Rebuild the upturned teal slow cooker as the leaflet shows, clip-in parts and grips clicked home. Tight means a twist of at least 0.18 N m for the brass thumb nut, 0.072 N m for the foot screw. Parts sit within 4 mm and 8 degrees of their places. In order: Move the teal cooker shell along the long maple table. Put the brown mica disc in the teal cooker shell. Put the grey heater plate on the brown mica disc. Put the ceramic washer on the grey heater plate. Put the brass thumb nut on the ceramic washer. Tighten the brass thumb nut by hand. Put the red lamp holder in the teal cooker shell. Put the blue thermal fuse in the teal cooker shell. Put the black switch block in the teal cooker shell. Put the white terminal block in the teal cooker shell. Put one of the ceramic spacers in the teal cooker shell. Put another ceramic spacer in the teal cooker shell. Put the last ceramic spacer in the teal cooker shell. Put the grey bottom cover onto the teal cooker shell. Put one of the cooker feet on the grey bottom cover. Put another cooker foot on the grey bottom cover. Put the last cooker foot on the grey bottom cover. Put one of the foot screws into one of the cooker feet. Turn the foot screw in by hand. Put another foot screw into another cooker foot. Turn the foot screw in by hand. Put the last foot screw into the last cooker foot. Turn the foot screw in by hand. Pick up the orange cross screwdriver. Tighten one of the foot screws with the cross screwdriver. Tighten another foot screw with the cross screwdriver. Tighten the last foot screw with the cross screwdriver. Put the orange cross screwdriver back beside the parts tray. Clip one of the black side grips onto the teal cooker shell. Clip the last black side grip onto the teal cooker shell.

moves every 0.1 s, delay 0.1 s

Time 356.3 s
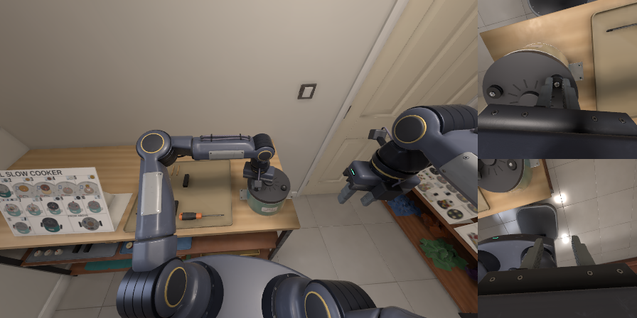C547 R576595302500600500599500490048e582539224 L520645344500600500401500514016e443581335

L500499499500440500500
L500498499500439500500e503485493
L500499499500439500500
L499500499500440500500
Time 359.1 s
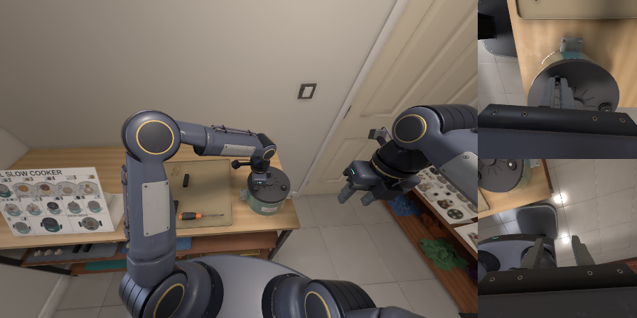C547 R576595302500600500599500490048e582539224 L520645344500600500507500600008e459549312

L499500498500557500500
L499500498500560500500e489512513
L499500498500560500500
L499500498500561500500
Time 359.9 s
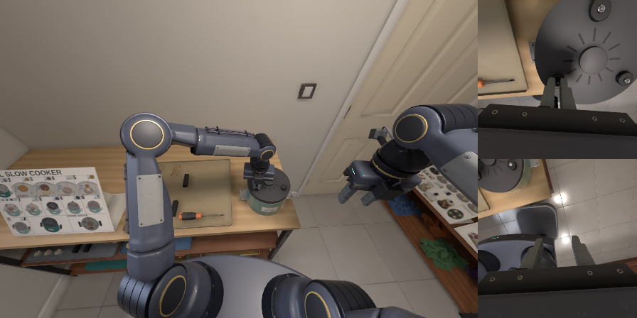C547 R576595302500600500599500490048e582539224 L520644344501600501598500479008e451557320

L498500498499561501500
L498500498499561500500
L498500498500560500500e492516512
L498500498500560500500
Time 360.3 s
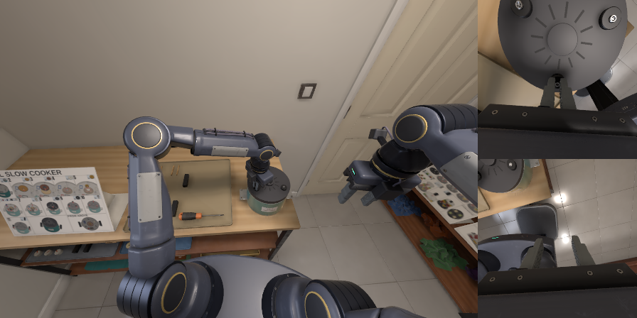C547 R576595302500600500599500490048e582539224 L520645344501600500545500411008e447563325

L498500498500560501500
L498500499500561501500e495517511
L498500499500559501500
L498500499500560500500e495518510
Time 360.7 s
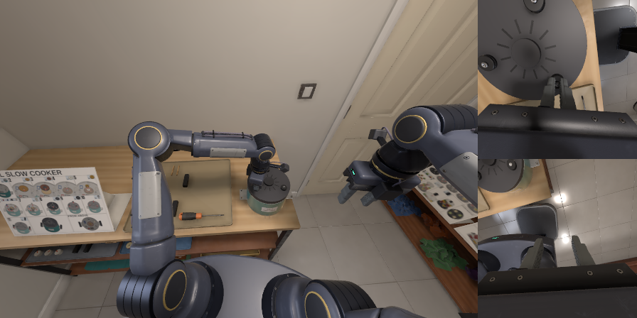C547 R576595302500600500599500490048e582539224 L520645344500600500460500408008e445570330

L498500499500561500500
L498500499500560500500e497517508
L498500499500560500500
L498500499500560500500e498517508
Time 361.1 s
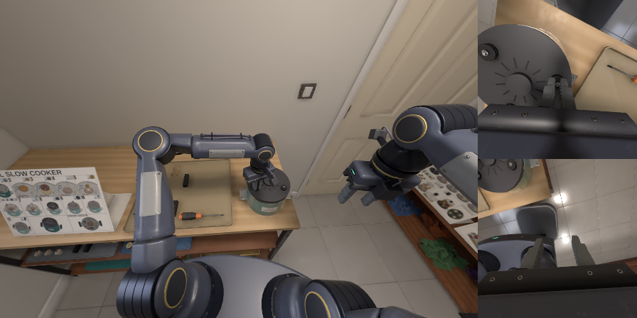C547 R576595302500600500599500490048e582539224 L520645344500600500404500473008e443576333

L499500499500560500500
L499500499500561500500e499516507
L499500499500559500500
L499500499500555500500e500514505
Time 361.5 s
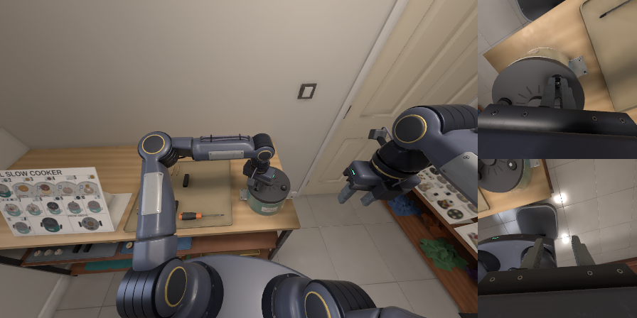C547 R576595302500600500599500490048e582539224 L520645344500600500418500558008e442583336

L499500499500535500500
L499500499500514500500
hold
hold
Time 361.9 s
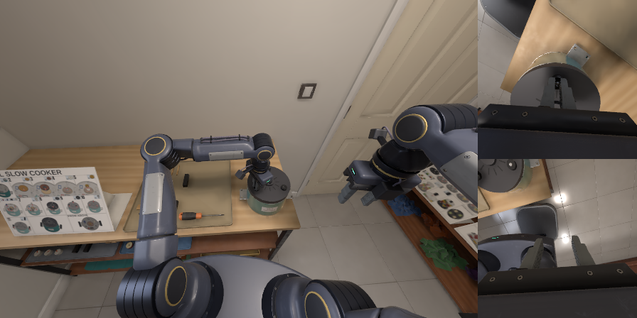C547 R576595302500600500599500490048e582539224 L520645344500600500449500586008e442587338

L499500499500500500510
L499500499500500500508
hold
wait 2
L500499499
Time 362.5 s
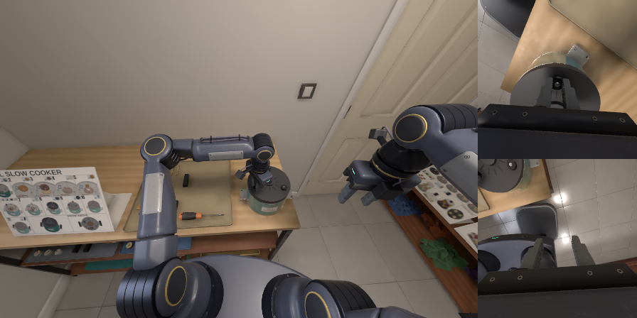C547 R576595302500600500599500490048e582539224 L520645344500600500449500586016e442587338

L500499499500496500500
L500499499500475500500
L499498499501453500500e500489496
L499498499501443500500
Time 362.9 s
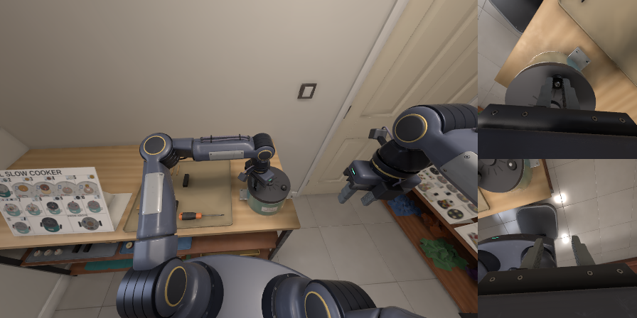C547 R576595302500600500599500490048e582539224 L520645344500600500429500571016e442585337

L500499499500441500500e501487495
L500499499500441500500
L499499499500441500500e501486494
L499499499500439500500
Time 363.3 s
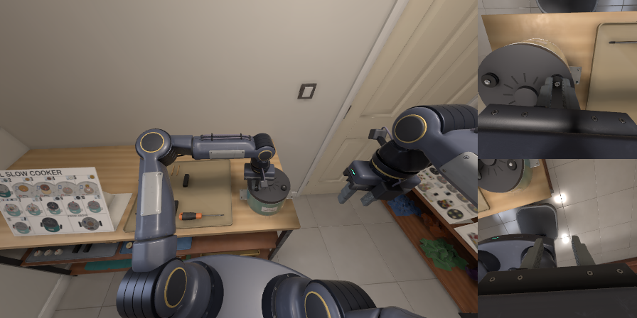C547 R576595302500600500599500490048e582539224 L520645344500600500400500493016e443580335

L499499499500439500500e502486493
L500499499501439500500
L499499499500440500500
L499499499500441500500e503486492
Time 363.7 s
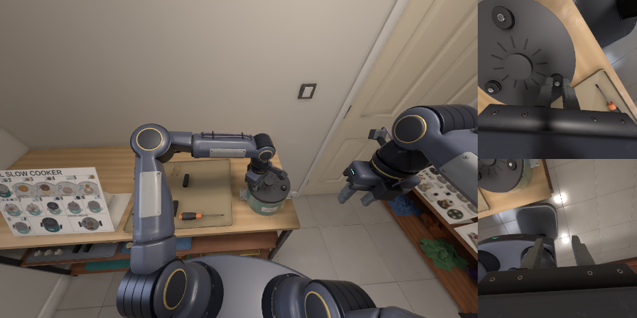C547 R576595302500600500599500490048e582539224 L520645344500600500444500417016e444573331

L499499499500441500500
L500500499500441500500
L499499499500440500500e505486490
L499499499500441500500
